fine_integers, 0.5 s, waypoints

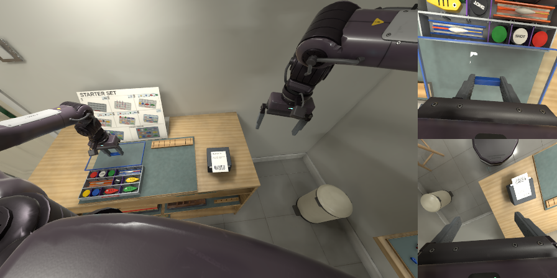R 496 -127 1187, 0 0 -100, 0 100 0, 110. L 392 580 916, 0 0 -100, -35 94 0, 50. Base. Camera 129 20 1552, 59 14 -80, 23 -97 0
49598,-12729,118726,-5,-31392,16,11000,39226,58026,91574,5550,-30896,-30,4952,0,0,0

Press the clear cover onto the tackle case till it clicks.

49555,-12720,118757,-2,-31392,12,11000,29936,54123,91284,5431,-30905,-25,3970,-3,2,-3
